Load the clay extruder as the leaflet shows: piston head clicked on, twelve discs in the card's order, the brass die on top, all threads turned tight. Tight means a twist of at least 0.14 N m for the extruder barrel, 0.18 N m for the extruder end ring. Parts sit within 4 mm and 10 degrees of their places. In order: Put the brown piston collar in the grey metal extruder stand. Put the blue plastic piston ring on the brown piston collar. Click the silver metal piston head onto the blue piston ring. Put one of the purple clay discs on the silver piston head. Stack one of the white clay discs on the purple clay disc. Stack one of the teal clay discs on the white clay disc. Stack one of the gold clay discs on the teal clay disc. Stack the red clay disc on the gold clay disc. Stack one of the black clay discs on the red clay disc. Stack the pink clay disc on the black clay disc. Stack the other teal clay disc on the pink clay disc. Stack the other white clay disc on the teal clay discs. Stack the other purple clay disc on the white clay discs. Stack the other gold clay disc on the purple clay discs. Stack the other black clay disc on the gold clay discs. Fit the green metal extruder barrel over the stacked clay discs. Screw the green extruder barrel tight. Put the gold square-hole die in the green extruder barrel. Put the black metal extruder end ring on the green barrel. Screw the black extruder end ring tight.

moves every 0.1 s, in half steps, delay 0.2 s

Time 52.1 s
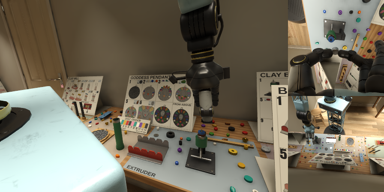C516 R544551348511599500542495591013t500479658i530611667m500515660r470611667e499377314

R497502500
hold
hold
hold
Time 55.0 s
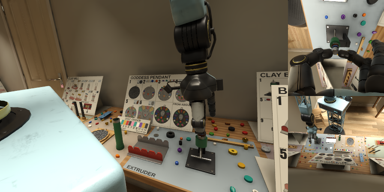C516 R541558347511599499544496589012t500479658i530603672m500515660r470603672e501381319

R500514500
R500514500
R500514500
R500514500
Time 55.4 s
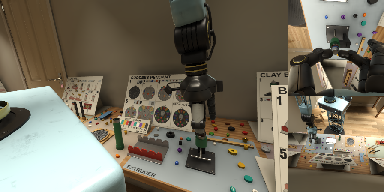C516 R541559347511599499544496589013t500480657i530596675m500515660r470596676e502382320

hold
hold
R500506500t500505498m500492497
R500500500t500500501m500499500
R500500500t500499500m500501500
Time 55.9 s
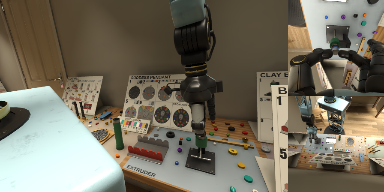C516 R541559347511599499544496589013t500480657i530595676m500516660r470596676e502382320

hold
Rt500498500m500502500
Rt500498500m500502500
Rt500495500i500502499m500505500r500502499
R500496500500502500500t500495500i500514493m500507500r500515492
R503484503500504500500t500497500i500520489r500517490
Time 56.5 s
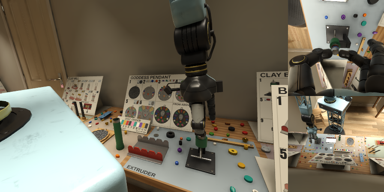C516 R541559347511599499544496589016t500478657i530595676m500517660r470596676e502382320

R505470509500510500500r500516490
R511468522503524500500i500515489r500514490
R516478538504538502500i500511491r500512490
R522498552505552503500r500509493
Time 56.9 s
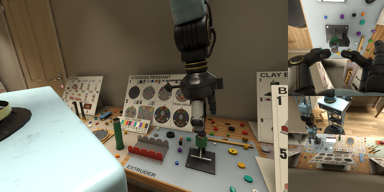C516 R542556348511599499548496588026t500474657i530613666m500524660r470611668e500380318

R529516559505562503500i500505496
R530536564507568502500r500503498
R529554567508568501500
R528574562510566500500
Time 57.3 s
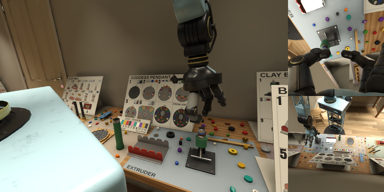C516 R547555360508600499579494561027t500474657i530624657m500524660r470624657e500385327

R525586555509558498500
R518586540506542498500
R510578525504526499500r500502498
R506560511504512499500
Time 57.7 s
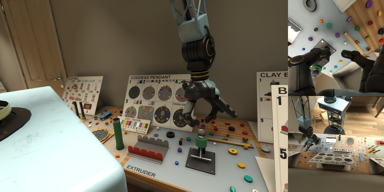C516 R552569371508600500597492523027t500474657i530625657m500524660r470623658e504396339

R504542505503504497500
R500522500
hold
hold
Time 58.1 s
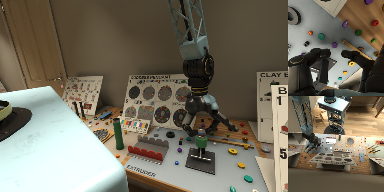C516 R554582374508600500599492510027t500474657i530625657m500524660r470623659e509406347

R500498500
hold
hold
R500502500
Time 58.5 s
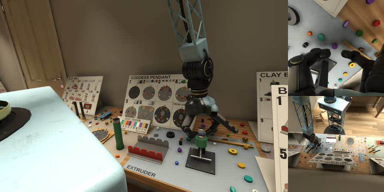C516 R553583374509600501599491511027t500474657i530625657m500524660r470623659e510407348

R500508500
R500512500
R500512500
R500510500
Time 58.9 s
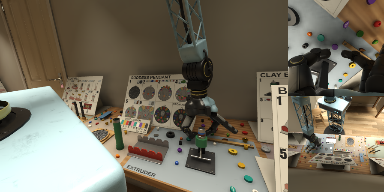C516 R553584375509600501599491511027t500474657i530625657m500524660r470623659e510408348

R500512500
R500512500
R500512500
R502510499
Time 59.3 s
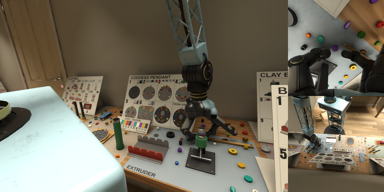C516 R553587375509600501599491511027t500474657i530625657m500524660r470623659e511410349

R502512499
R500512500
R500512500
R500508500
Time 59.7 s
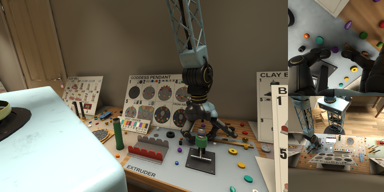C516 R553589375509600501599491511027t500474657i530625657m500524660r470623659e513412350

R500504500
hold
hold
Rt500503500m500497500r500502498
Rt500505500m500495500
